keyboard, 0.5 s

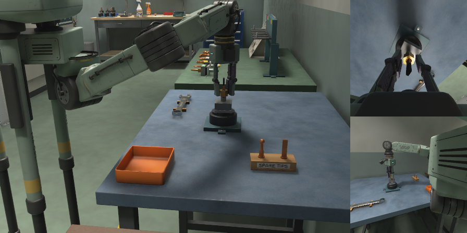R 151 307 1181, 0 100 0, -95 0 -31, 33. Base. Camera 1292, -1 32 95, 100 2 0

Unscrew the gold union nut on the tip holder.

> x33
